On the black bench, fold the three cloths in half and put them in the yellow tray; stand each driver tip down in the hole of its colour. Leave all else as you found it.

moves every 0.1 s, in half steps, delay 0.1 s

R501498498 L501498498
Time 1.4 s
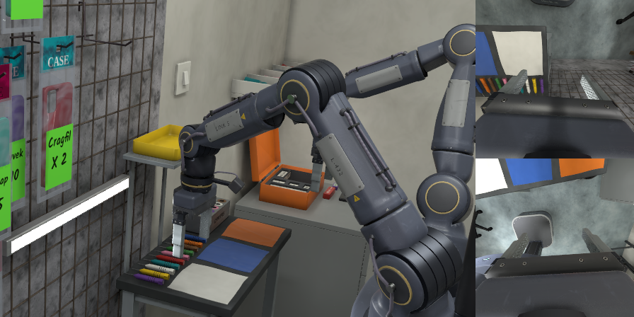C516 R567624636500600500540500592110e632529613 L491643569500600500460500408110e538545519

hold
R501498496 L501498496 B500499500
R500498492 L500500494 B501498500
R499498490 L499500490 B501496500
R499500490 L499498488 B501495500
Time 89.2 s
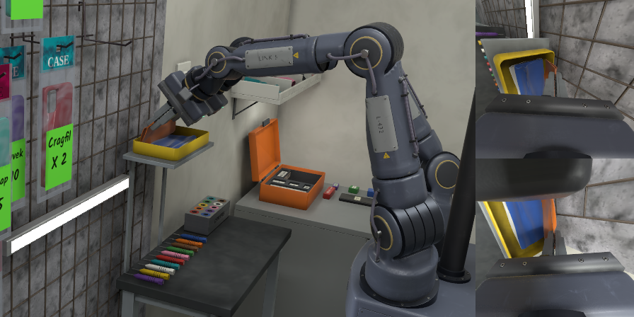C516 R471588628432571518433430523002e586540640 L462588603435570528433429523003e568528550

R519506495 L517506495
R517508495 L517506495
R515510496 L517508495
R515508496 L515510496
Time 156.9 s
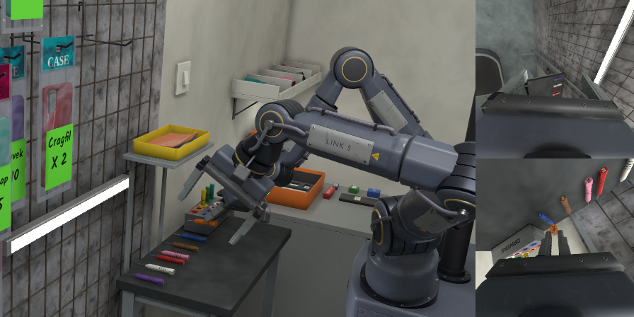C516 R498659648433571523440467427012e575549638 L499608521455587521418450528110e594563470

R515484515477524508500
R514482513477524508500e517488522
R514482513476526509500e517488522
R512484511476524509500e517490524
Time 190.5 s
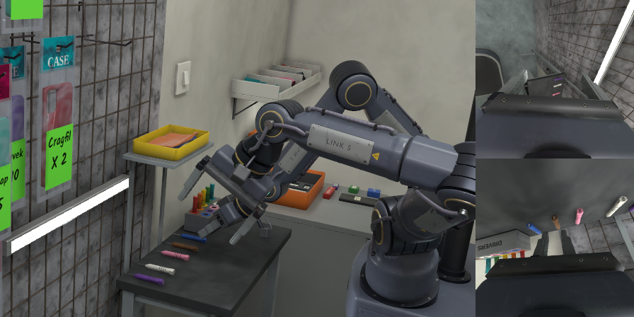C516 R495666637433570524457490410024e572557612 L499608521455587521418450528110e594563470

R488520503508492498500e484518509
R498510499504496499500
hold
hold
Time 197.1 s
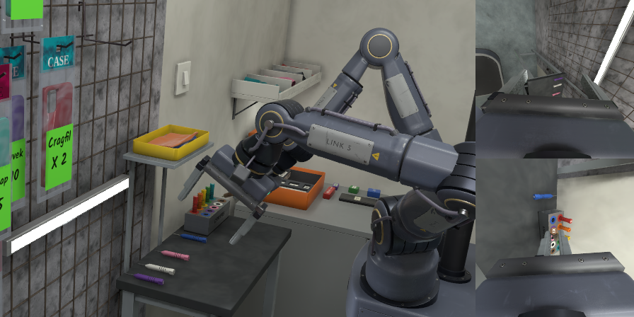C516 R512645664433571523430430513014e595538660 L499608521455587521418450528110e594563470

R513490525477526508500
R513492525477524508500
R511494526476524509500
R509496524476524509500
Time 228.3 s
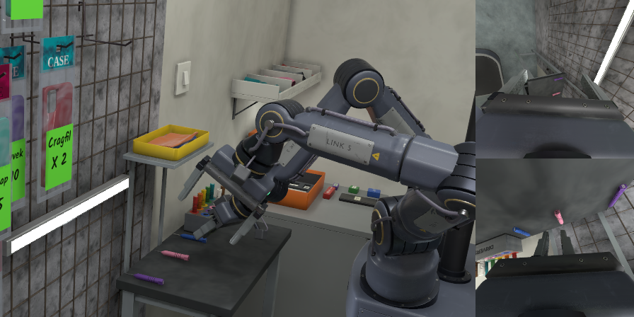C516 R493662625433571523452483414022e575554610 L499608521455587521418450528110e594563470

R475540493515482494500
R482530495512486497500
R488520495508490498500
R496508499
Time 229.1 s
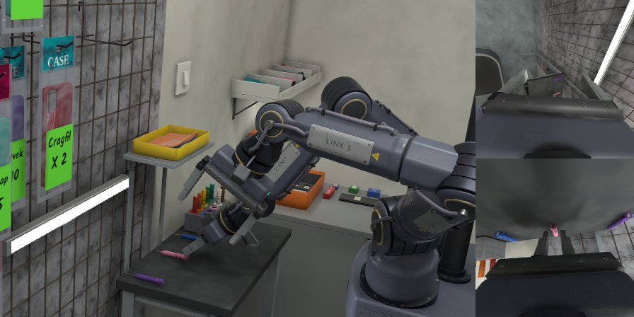C516 R487671623434571523464496407022e569564605 L499608521455587521418450528110e594563470

R499504502504498501500
R495508504506496500500
R493510506506494498500
R491512507504496499500
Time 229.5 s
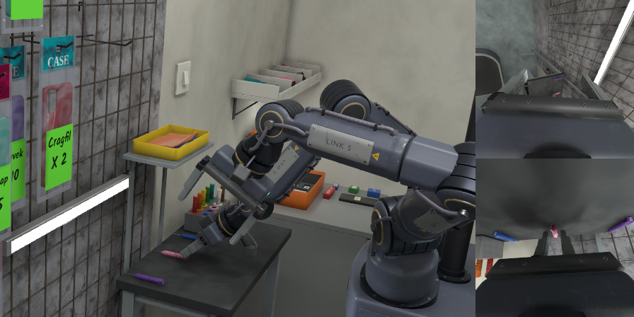C516 R486673623433571523466499406022e568566604 L499608521455587521418450528110e594563470

R490512507
R491510505
R495506504
hold
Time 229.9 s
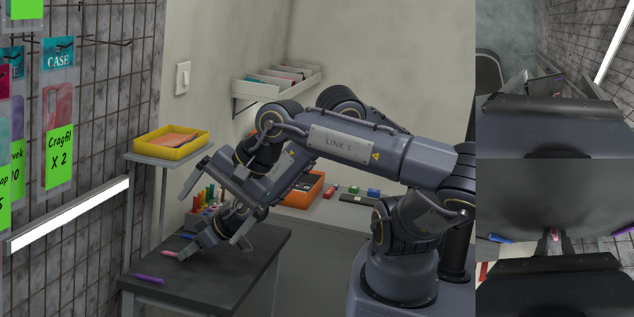C516 R483675624433571524467501406022e566569605 L499608521455587521418450528110e594563470

hold
R502498501500500500497
hold
hold
R502498501501500502497
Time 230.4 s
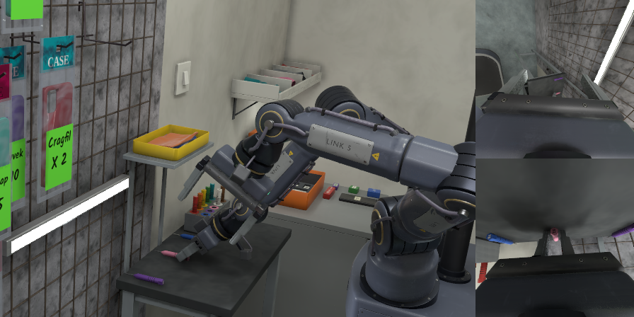C516 R483676625433571524467501406020e566569605 L499608521455587521418450528110e594563470

hold
R502498501500500500497
hold
R502498499498500501497
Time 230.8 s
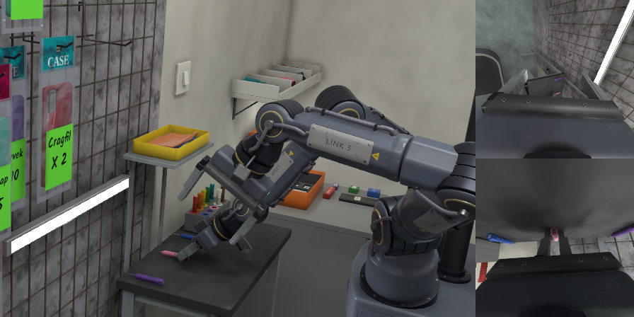C516 R483676625433570524467501405015e566569605 L499608521455587521418450528110e594563470

hold
R502498501500500500497
hold
hold
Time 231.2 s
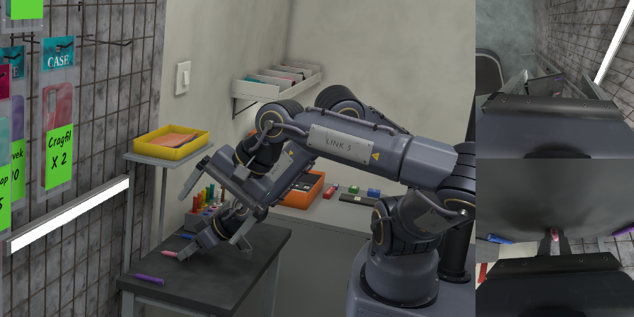C516 R483676625433571523467500405015e566569605 L499608521455587521418450528110e594563470

hold
hold
R504486501
R508474500
R512462497498502501500
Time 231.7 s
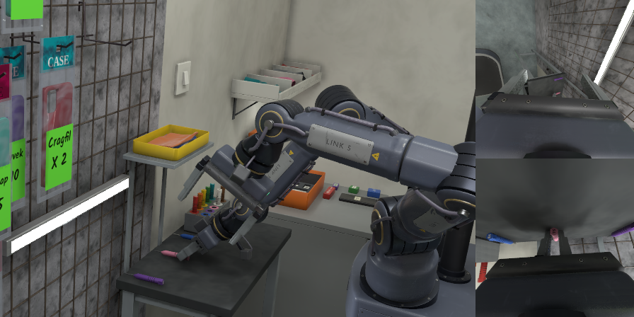C516 R483675625433571523467500405015e566568605 L499608521455587521418450528110e594563470

R516458498494506502497e528474473
R519460501487514506500e526470489
R524464504481522507500e520466511
R526466509477526508500e516462529
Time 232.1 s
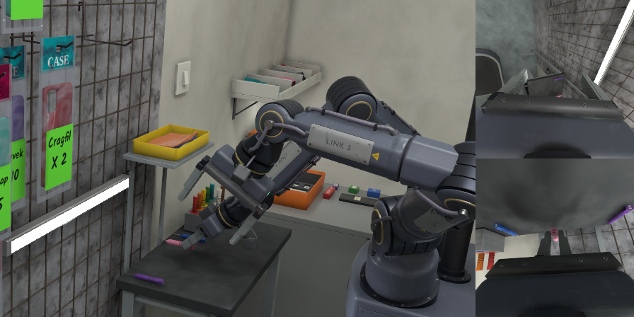C516 R486666624433571523463495407014e572562602 L499608521455587521418450528110e594563470

R527470515476526509500e513462540
R528474519476524509500e511464547
R529476521477524508500
R529478523477526508500
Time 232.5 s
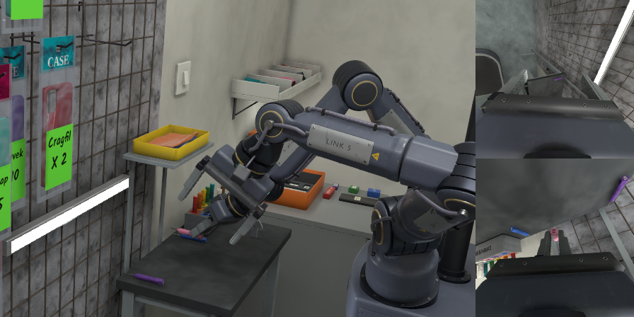C516 R491660627433571523447476419014e575554611 L499608521455587521418450528110e594563470

R528480525476526509500
R524480526476524509500
R522482527477524508500
R519482524477526508500
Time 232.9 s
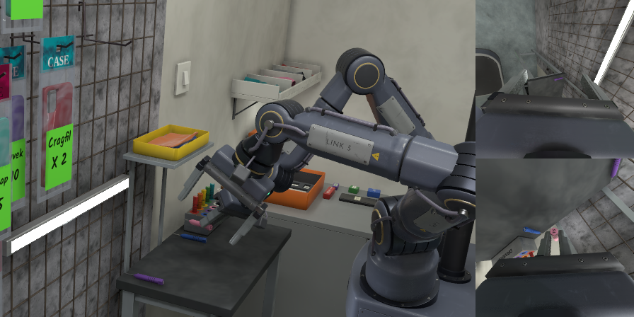C516 R497655632433571523435459436014e577547622 L499608521455587521418450528110e594563470

R519482524476526509500
R517480524476524509500
R517482524477524508500
R517482524477526508500
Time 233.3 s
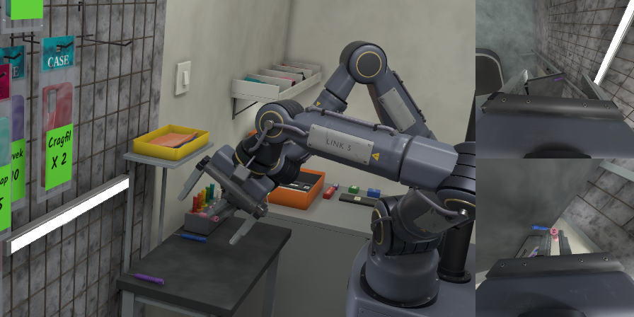C516 R500652637433571523428446458014e580544631 L499608521455587521418450528110e594563470

R518482526477526508500
R516482527476524509500
R516484527476524509500
R516484527477524508500
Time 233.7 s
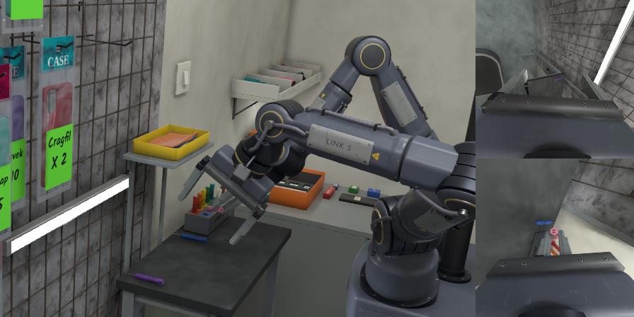C516 R504648643433571524425436483014e584541640 L499608521455587521418450528110e594563470

R518484526477524508500
R516486527476526511500
R516486527476526511500
R516488527477524508500
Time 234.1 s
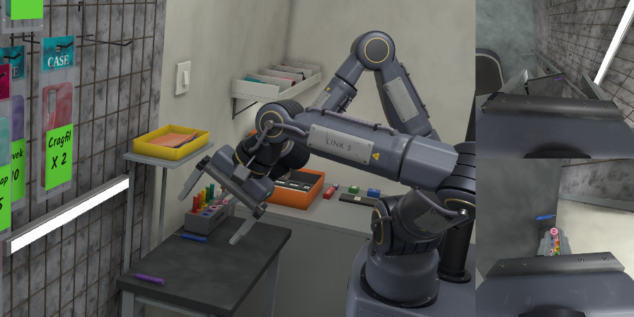C516 R506645648433570524429430509014e588539648 L499608521455587521418450528110e594563470

R513488525477524508500
R511492526476526509500
R511492526476526509500
R513494525477524508500
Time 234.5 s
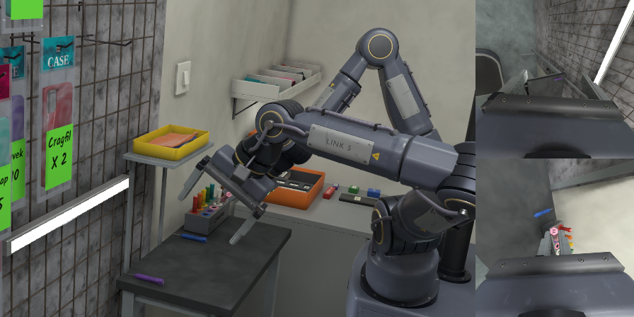C516 R509643654433570524438429535014e592538654 L499608521455587521418450528110e594563470

R511494524477524508500
R507494525476524509500
R505496526476524509500
R503496526477524508500e509502516
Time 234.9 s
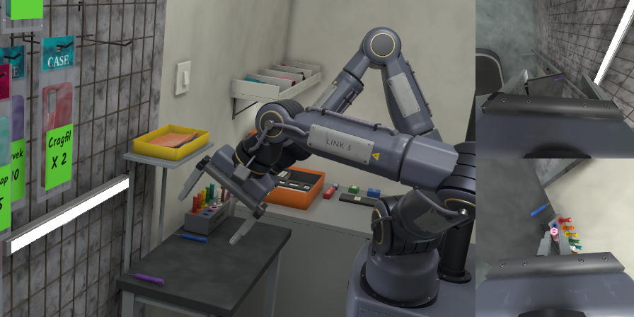C516 R511642659433571524451435558014e595538660 L499608521455587521418450528110e594563470

R501494525477524508500e508502512
R501494527476526509500
R499496527476526509500
R497498526478524510500
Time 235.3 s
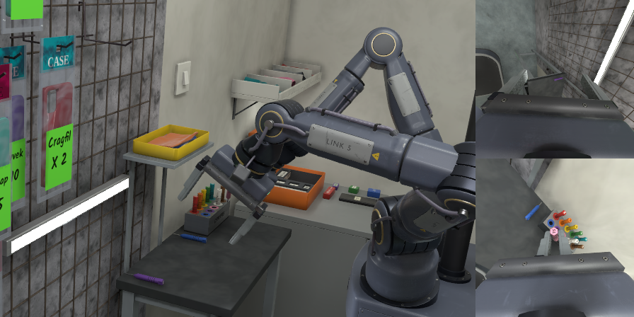C516 R510641664433571524466443574014e597539664 L499608521455587521418450528110e594563470

R495496526478524510500
R494496529477524508500
R493496527476526509500
R493498527476526509500
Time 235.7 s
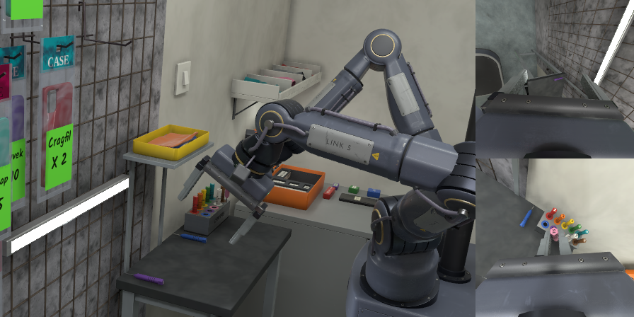C516 R509640671433570524487457590014e598540668 L499608521455587521418450528110e594563470

R491498527476524509500
R491496527477524508500
R491498527477526508500
R489502528476526509500
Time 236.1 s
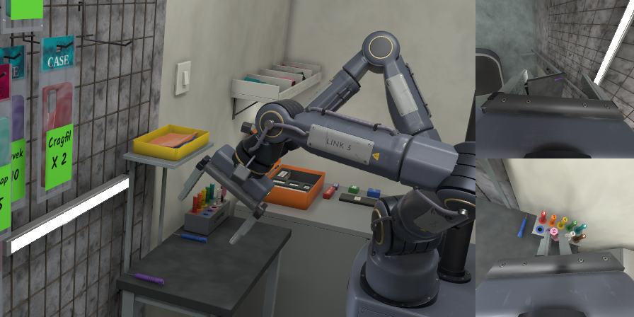C516 R506640676433571524507474596014e599542672 L499608521455587521418450528110e594563470

R485506529476524509500
R487508527481520505500
R488510522483518505500
R490508515487514504500
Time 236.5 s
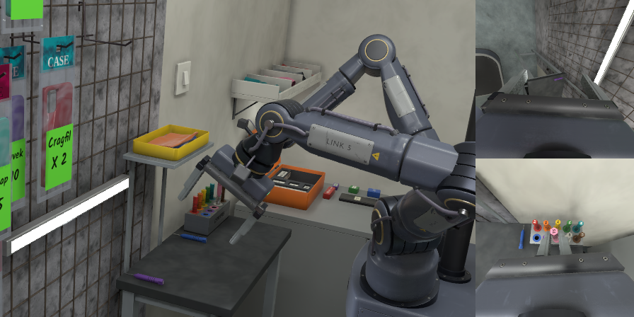C516 R503641682434571523524491597014e597545675 L499608521455587521418450528110e594563470

R493504510492508502500
R499502504496504501500
R503500503
R502498501
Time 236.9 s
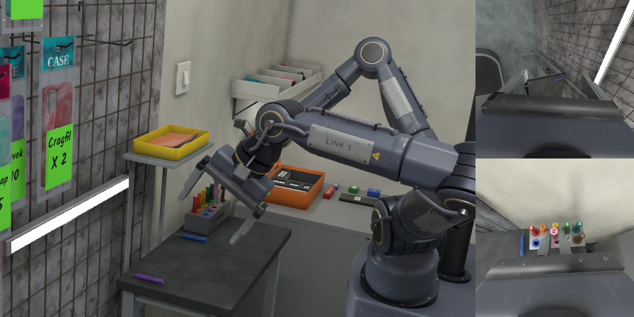C516 R501643685434572523533500594014e596547677 L499608521455587521418450528110e594563470

hold
hold
R502504501
R502508501498500501500
R501510502
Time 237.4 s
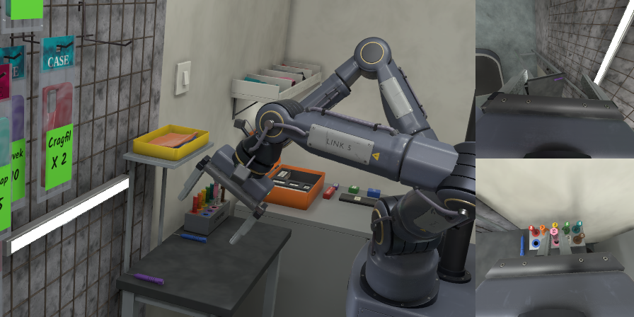C516 R501644685434572523533500594014e596547677 L499608521455587521418450528110e594563470

R501508502
R502510501
R502510501
R502510499
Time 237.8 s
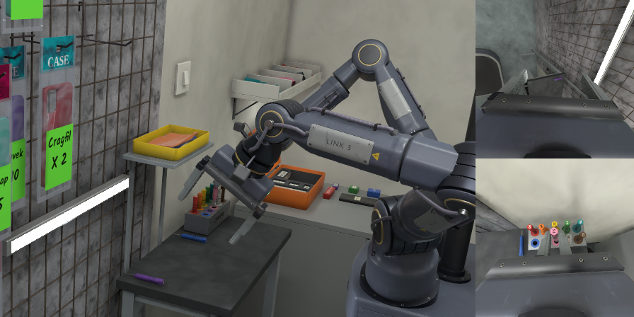C516 R501646685434572523533501594014e595548679 L499608521455587521418450528110e594563470

R502510499
R502510499
R502510501
R502510501
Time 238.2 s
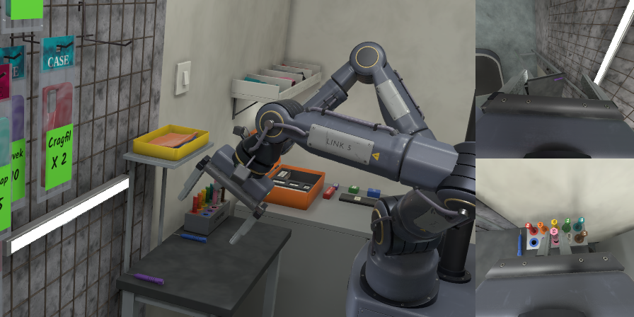C516 R501649685434572523533501594014e594550680 L499608521455587521418450528110e594563470

R502510501
R502508499
R502508499
R502510501
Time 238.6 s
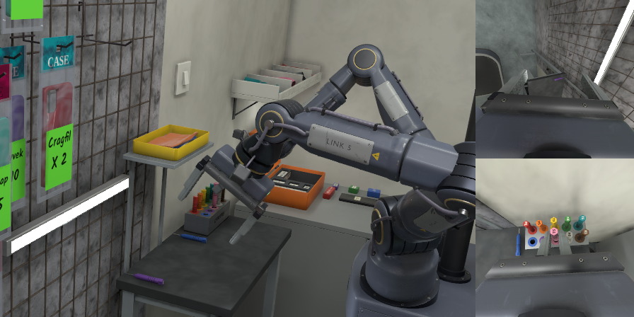C516 R501651685434572523533501594014e593552682 L499608521455587521418450528110e594563470

R502512501e495508504
R502510499e494506502
R502510499e495508505
R502510501e496510507
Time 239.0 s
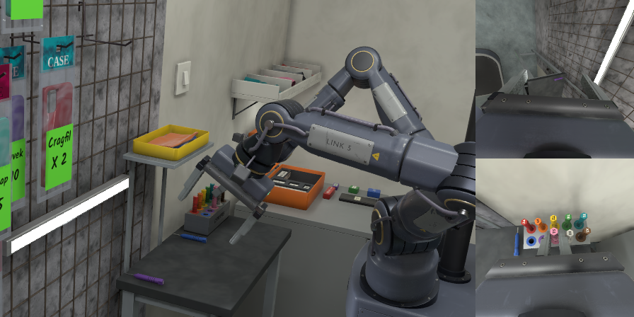C516 R501653685434572523533501594014e592554683 L499608521455587521418450528110e594563470

R502510501e496510507
R502508499e495508505
R502508499e497508505
R502508501e497508505
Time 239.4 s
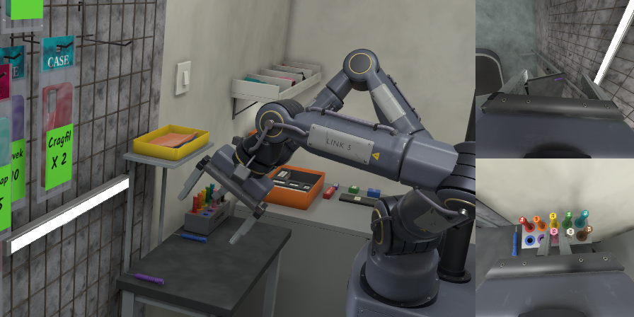C516 R501656685434572523533501594014e591556684 L499608521455587521418450528110e594563470

hold
R502500499
R502500499
hold
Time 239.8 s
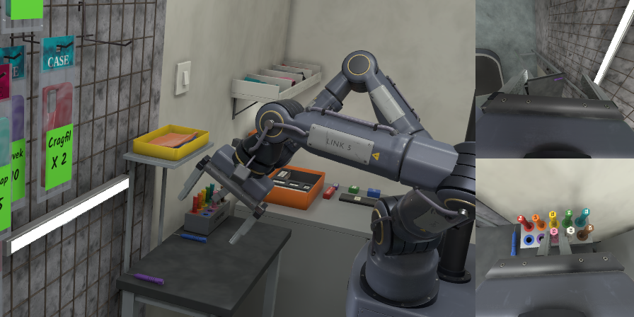C516 R501657685434572523533501594014e591557685 L499608521455587521418450528110e594563470

hold
R502498501500500500505
hold
R502498499
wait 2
